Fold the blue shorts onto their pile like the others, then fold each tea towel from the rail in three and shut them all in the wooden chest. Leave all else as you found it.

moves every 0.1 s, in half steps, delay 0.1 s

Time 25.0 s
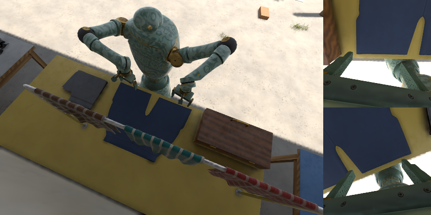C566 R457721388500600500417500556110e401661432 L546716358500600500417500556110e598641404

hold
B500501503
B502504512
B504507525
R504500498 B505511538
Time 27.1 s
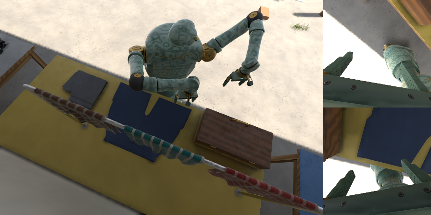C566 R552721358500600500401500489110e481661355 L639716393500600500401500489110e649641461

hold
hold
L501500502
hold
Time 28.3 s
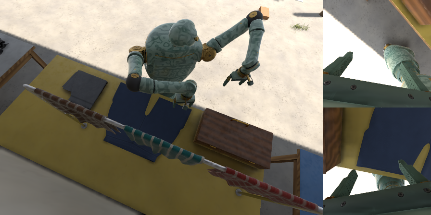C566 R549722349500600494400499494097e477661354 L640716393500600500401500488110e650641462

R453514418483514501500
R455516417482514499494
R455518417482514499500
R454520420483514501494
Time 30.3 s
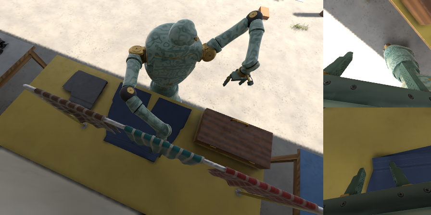C566 R505751274478582447407500538056e466682349 L640716393500600500401500488110e650641462

R500498500500500500497
hold
hold
hold
hold
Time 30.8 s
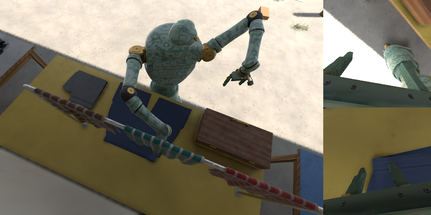C566 R505751274478582447407500538053e466683349 L640716393500600500401500488110e650641462

hold
R501498502
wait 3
R498498501
L499500498498500501500
L498504495495498504500
L495508489493498510500e521528504
L492512482490498513500e530542504
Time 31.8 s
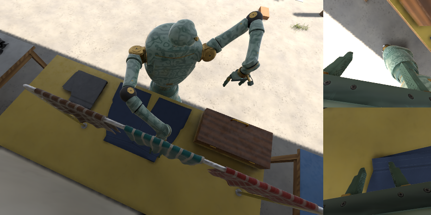C566 R505751274478582447407500538053e466683349 L640716392498600498401498488110e650641462

L489514474487498515500e537552503
L482516469486496517500e540560502
L475516463484496523500e542570497
L469518455483498525500e543580489
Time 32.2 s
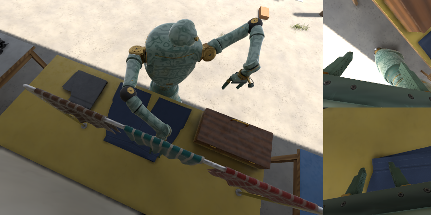C566 R505751274478582447407500538053e466683349 L637719387486598489402485487110e657652463

L461518447481500526500e543590479
L449516439480502529500e542596466
L438510434481504530500e537602451
L425504428481506530500e530598439
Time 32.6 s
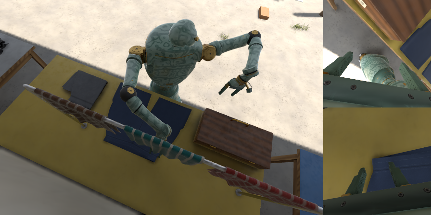C566 R505751274478582447407500538053e466683349 L628723375467591476407464490110e666670458

L410498426481510530500e522596420
R500498500 L397488425483514530500e511594407
L383478429484518529500e497582390
Re498506501 L372478448491522524500e486560384
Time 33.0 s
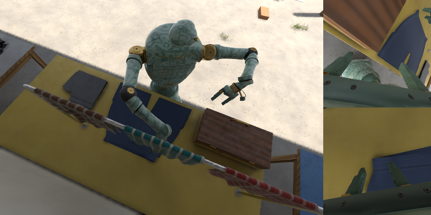C566 R505751274478582447407500538053e466683349 L609722359446579470417444503110e671691442

L368484473499526513500e474534378
L373492495507530501500e469510380
L387496511509532491500e464484389
L403502523510532483500e459464398
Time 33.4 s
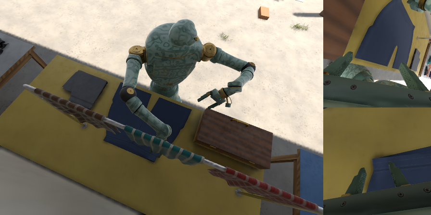C566 R505751274478582447407500538053e466683349 L582719354436575483423439518110e667699417

L423506530508528474500e456448410
L444510531508524468500e455438424
L461512530506520464500e454430435
L476514526503516463500e453424449
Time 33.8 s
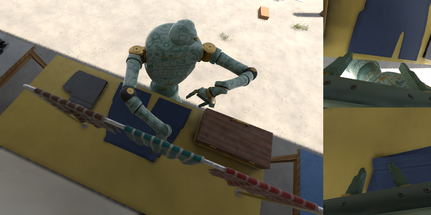C566 R505751274478582447407500538053e466683349 L568721359447585497418450529110e658689398

L489514520501514462500e454424459
L500512515498510461500e453424468
L509510511499506463500e455428476
L516508506498502466500e461436487
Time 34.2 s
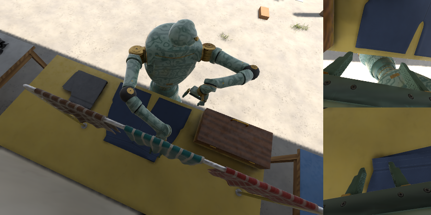C566 R505751274478582447407500538053e466683349 L566724364476597503410477538110e648674388

L518504501496502471500e463446490
L518500501496500476500e472458495
L515500500496500482500e479468498
L513500499499500487500e485476500
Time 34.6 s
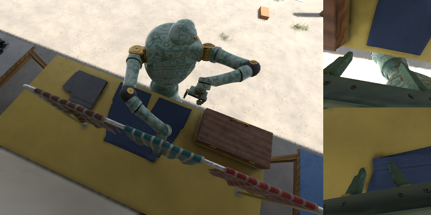C566 R505751274478582447407500538053e466683349 L569725364496600501408496538110e641662386

L506498499499500494500
hold
hold
R500500500 L500506500500500500495
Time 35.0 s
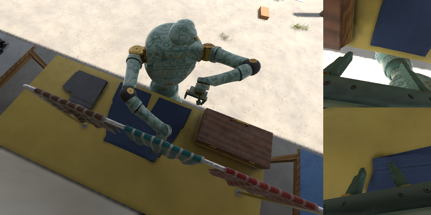C566 R505751274478582447407500538053e466683349 L571725364500600500408500538110e639659386

R497500499 L501516497499500498483
R498502496 L502530495
R497506493 L503540492500500500485
R497508493 L503548492
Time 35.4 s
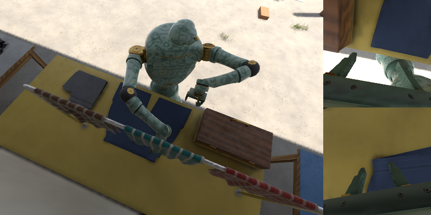C566 R505752274478582447407500538053e466684349 L571730363500600500408500538080e638661385

R497508493 L502554490500500500485
R497508493 L500556491
R497512493 L503558492497500499492
R497514493 L502558495
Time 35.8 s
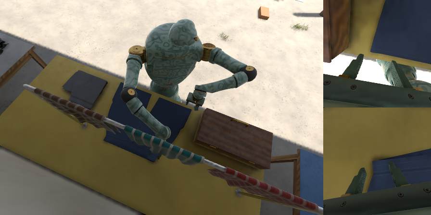C566 R504754272478582447407500538053e467686349 L571741361500600501408500538055e638668382

R498514495 L503558497
R497514493 L502558499
R497516493 L502556499
R498516495 L502552499
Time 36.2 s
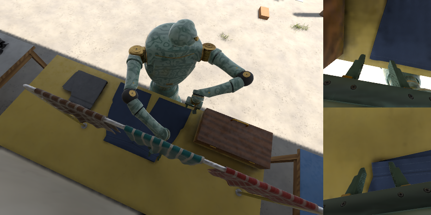C566 R503757270478582447407500538053e468688349 L572752360501600500408501538055e638676379

R498514496 L502546499
R499510498 L500534500
R497508499 L498522501
L501512502
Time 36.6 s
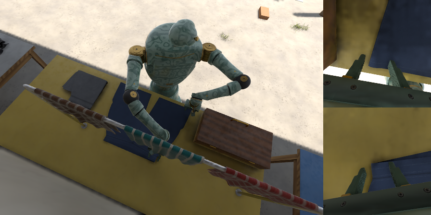C566 R503760269478582447407500538053e469691348 L572763359500600500408500538055e637683378

L501504502
hold
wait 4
L499496503
hold
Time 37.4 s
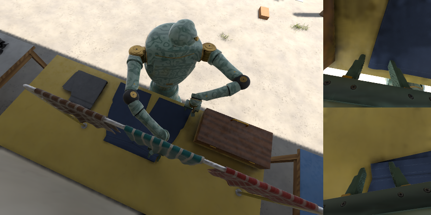C566 R503761269478582447407500538053e469691348 L572764359500600500408500538055e637684377

L500498500
hold
R501500502
R500506500 L501504502
R502514499 L501510502
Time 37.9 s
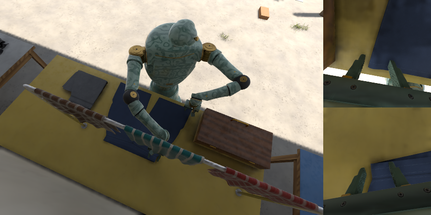C566 R503761269478582447407500538053e469691348 L572763359500600500408500538055e637684377

R502518499 L501514502
R502518499 L502514499
R500518500 L502514499
R500516500 L500512500
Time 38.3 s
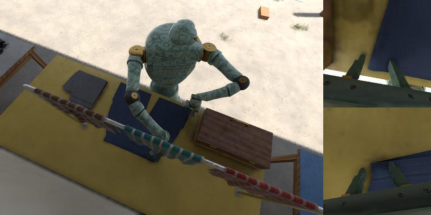C566 R503764269478582447407500538053e470694348 L572766359500600500408500538055e637685377

R499508498 L501508502
hold
hold
R500504500499500498500
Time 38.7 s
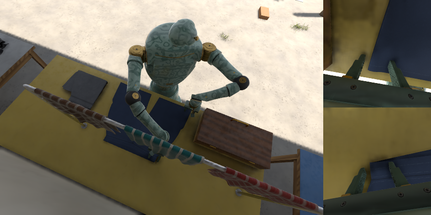C566 R503766268478582447408499538053e471695349 L572767359499600499408500538055e638686378

hold
hold
R500504500500500500500 L500506500502500499500
R500504500501500502497 L500506500502500499497
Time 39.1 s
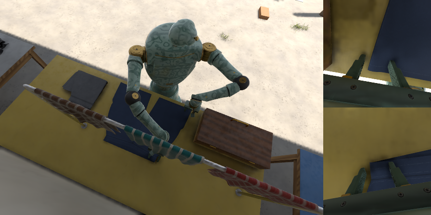C566 R503766269478582447408500538053e471695349 L572767359499600500408499538055e638686378

R498504501503500501497 L500504500500500500500
R498502501503500501500 L500502500500500500500
R498502501501500502500 L499502503501500502500
R498502501501500502493 L499502503501500502492
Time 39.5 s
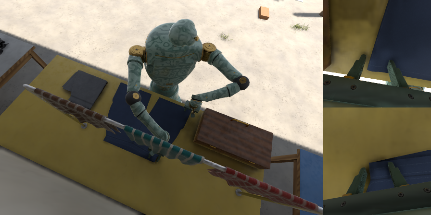C566 R503766269476582448408498538050e472695348 L572767359498600501408498538051e638687378

R496502502 L496502502
R496502502500500500492 L498502501500500500492
R495502502 L496502502
R493502503500500500492 L495502502500500500492
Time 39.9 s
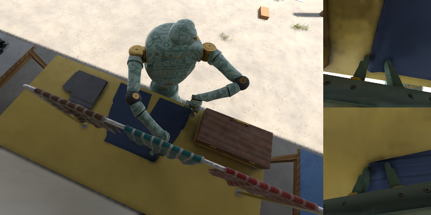C566 R502766269476582448408497538035e472695348 L571767360497600501408497538036e638687378

R491502504 L493502503
R491502504502500499493 L492502506499500498493
R488502503 L490502507
R488502503 L491502504
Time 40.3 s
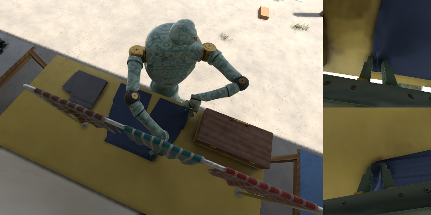C566 R501766270476582448408497538021e470694348 L570767360497600501408497538021e637687377

R491502504 L493502503502500499500
hold
hold
L501502502
R498502501500502500495 L501502502500500500495
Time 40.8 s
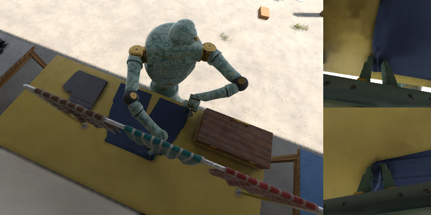C566 R500766270476582448407497538021e469694349 L569767361497600501408497538021e636687376

R496502502 L499502503
R495502502499500498494 L496502502499500498494
L495502502
R492502501499500498495 L495502502498500496496
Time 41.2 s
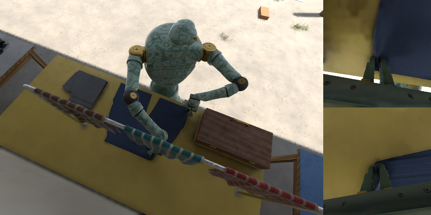C566 R499766270476582448408497538011e468694349 L568767361497600501408497538012e636687376

R492502501499500498500 L495502504
R492502501499500498500 L495502504
R493502503499500498500 L495502504501500497500
R493502503499500498500 L495502504
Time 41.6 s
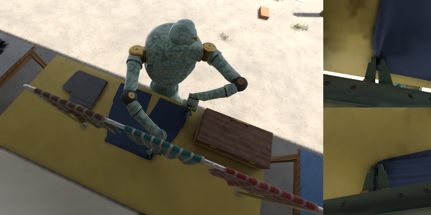C566 R498766270477582447408499538006e466693349 L567767361499600500408499538007e634686375

L497502503499500498500
hold
hold
hold
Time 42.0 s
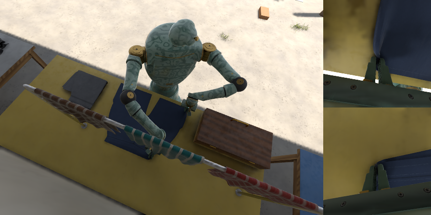C566 R498766271478582447407500538006e465693349 L567767361500600499407500538007e633686374

hold
R498496501 L499494503
R496490502 L496486502
R496480500 L494474501
R494472501 L490464502
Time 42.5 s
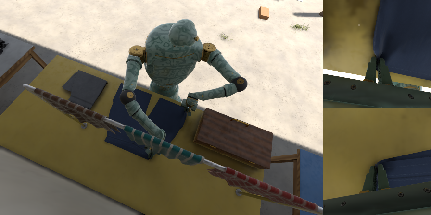C566 R497765271478582447407500538006e464692349 L566765361500600500407500538006e633685374

R494466501499500498490 L488456503500500500495
R492464501 L486452502
R491464500 L483450501
R491466500 L481450502
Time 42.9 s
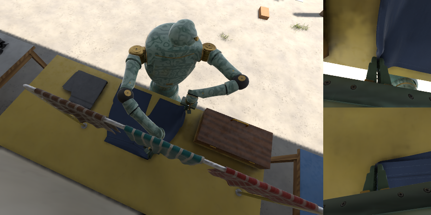C566 R496758271479582447407501538004e461688349 L564756362500600499408500538004e632679374

R488468499 L477450503
R487470499 L475452502
R487470499 L475454502
R485472500 L473454503
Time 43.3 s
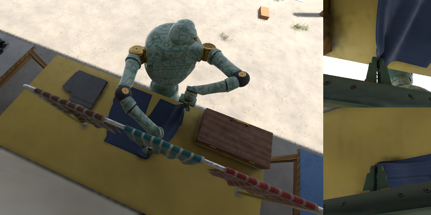C566 R494752271479582447407501538004e459684350 L559746362500600499408500538004e628671374

R485476500 L474458505
R485480500 L476464504
R489484500 L479474503
R492490501 L486482502
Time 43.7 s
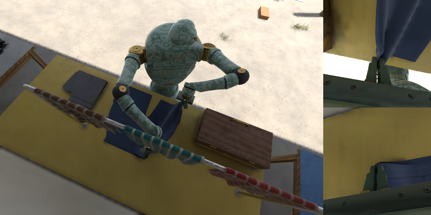C566 R491747271479582447407501538004e456681351 L554738362500600499408500538004e623665374

R496494500 L493490503
hold
hold
hold
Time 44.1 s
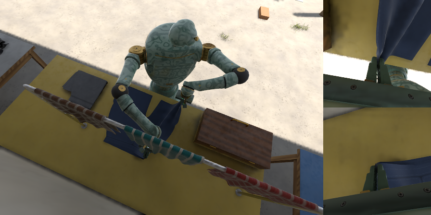C566 R490746270479582447407501538004e455681351 L552736363500600500408500538004e622663374

hold
hold
hold
hold
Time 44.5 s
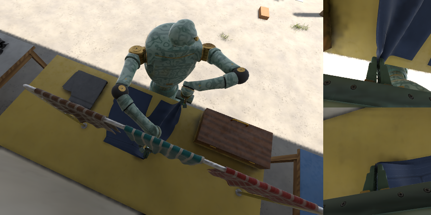C566 R490746270479582447407501538004e455681351 L552736363500600500408500538004e622663374

hold
hold
hold
hold
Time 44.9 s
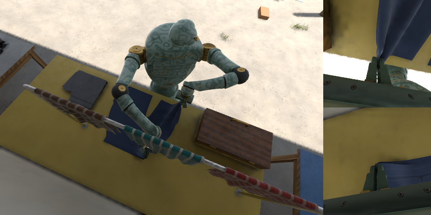C566 R490746270479582447407501538004e455681351 L553736363500600500408500538004e622663374

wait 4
B498498500
B494492500
B488484500
B483476500
B478470500
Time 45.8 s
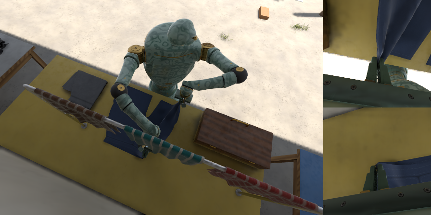C566 R487746272478582447407500538004e452681353 L550736364500600500408500538004e618663376

B474465501
R499498503 B470461501
B468458500
B467456500
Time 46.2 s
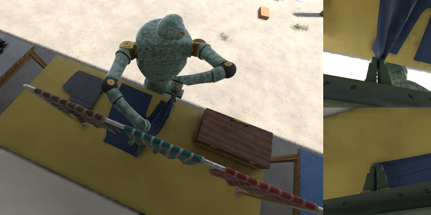C566 R472746281479582447407500538004e437681361 L534736373500600500407500538004e603663385

B468456500
B469457500
B471461500
B474466501
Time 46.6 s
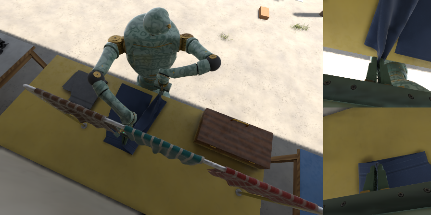C566 R452746292479582447407501538004e417680373 L514736384500600500407500538004e583663396

B478471501
B483477500
B488485500
B494493500
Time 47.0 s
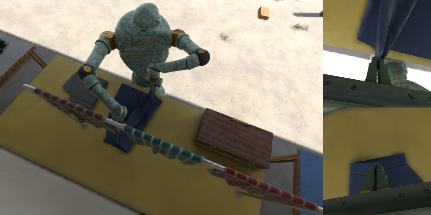C566 R440746300479582447407501538004e403680380 L502736392500600500407500538004e570663404

hold
R502498499501502502500
L500500500
hold
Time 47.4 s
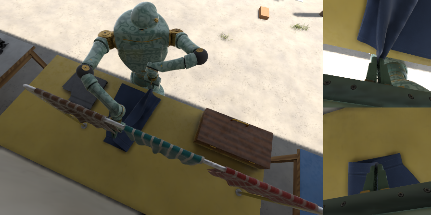C566 R437746301478582447407500538004e402680381 L499736393500600500407500538004e568663405

hold
hold
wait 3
L493498503
R497500499 L483498505
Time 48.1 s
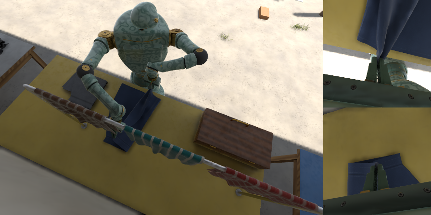C566 R436746301478582447408500538004e402680381 L499736394500600500407500538004e568663405

R495500498 L469498509
R493500499 L461500511
R491502500 L454500514
R491504500 L448502516
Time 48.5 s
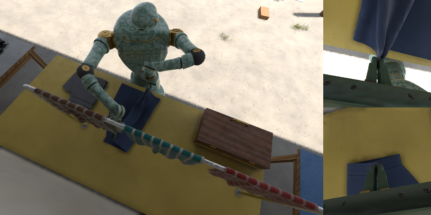C566 R436746301478582447408500538004e402681381 L493736395500600500407501538004e562662403

R490504498 L444502516
R490504498 L444502516
R491506500 L446502515
R491506500 L448504516
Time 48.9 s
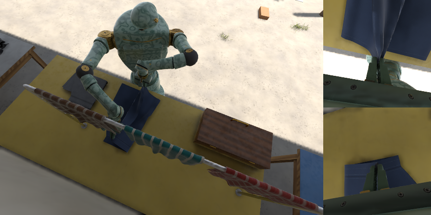C566 R434748300478582447408500538004e401681382 L482737398501600500407501538004e551661401

R489506500 L448504516
R489506500 L449506518
R489508500 L447510519
R489508500 L447514519
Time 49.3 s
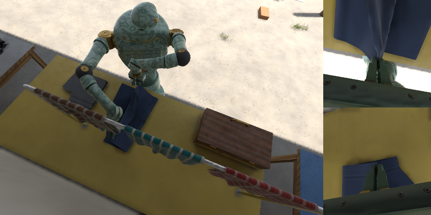C566 R432749300478582447408500538004e400682382 L471738401501600500407501538004e540661400

R489510500 L449518518
R491510500 L449520518
R491510500 L451524517
R489512500 L451526517
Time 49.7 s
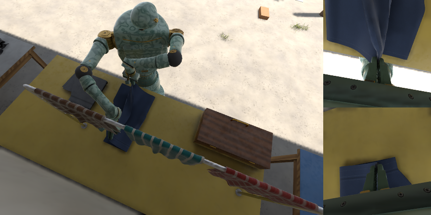C566 R430752300478582447408500538004e398684382 L461742405501600500407501538004e528664400

R489514500 L453528518
R490514502 L457528517
R490514502 L462532517
R492516501 L463534516
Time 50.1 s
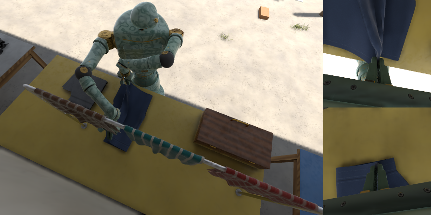C566 R427755300478582447408500538004e397685382 L451748408501600500407501538004e518668400

R492518501 L465538515e464538503
R493520503 L467540515e474562496
R493520503 L473540512e489594490
R495516502 L477538512e498616490
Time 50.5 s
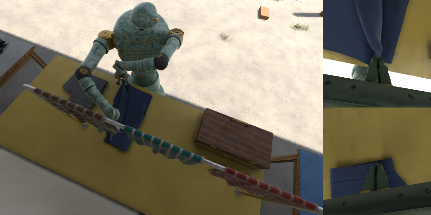C566 R426759300478582447408500538004e397688382 L443756411501600500407501538004e510676401

R496512502 L484530509e501606497
R496508502 L490522507e501580502
R498502501 L495510504e502544504
hold
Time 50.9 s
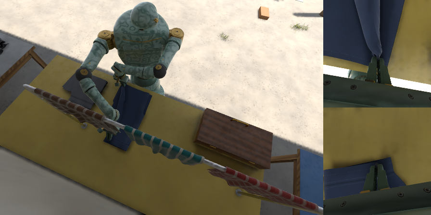C566 R425762300478582447408500538004e396689382 L439762412500600500407500538004e510697400

hold
L501500502
hold
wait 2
R498500501500500500536 L501502502500500500536
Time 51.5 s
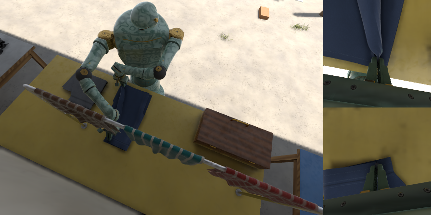C566 R425762300478582447408500538004e396689382 L439763412500600500407500538004e510699400

R495502502500500500540 L501506502500500500540
R495502504500500500522 L501504502500500500537
R497498503498500501508 L500500500500500500513
R497496503 L500496500
